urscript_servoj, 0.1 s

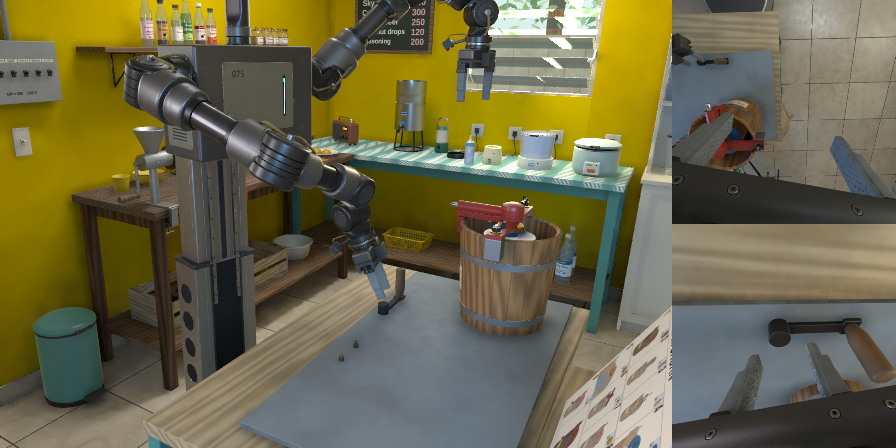R joints 70 -11 -112 80 -55 -37 145, 460 119 74, 35 21 -91, -50 86 0, 50. L joints -20 139 20 101 -71 42 126, 448 475 527, 0 0 -100, 0 100 0, 110. Torso joints 938. Base. Camera 1285 -851 640, -68 67 -30, 70 72 1
servoj([1.2159, -0.1926, -1.9506, 1.3942, -0.9590, -0.6458, 2.5297]) # right
rq_move(138) # right
servoj([-0.3482, 2.4195, 0.3549, 1.7621, -1.2461, 0.7379, 2.1974]) # left
rq_move(0) # left
set_torso([0.938])
set_base([0.000, 0.000, 0.0000])

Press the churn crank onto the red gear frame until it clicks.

servoj([1.1969, -0.1873, -1.9430, 1.3807, -0.9474, -0.6569, 2.4975]) # right
servoj([-0.3484, 2.4191, 0.3553, 1.7628, -1.2457, 0.7375, 2.1984]) # left
set_base([0.000, 0.000, -0.0003])
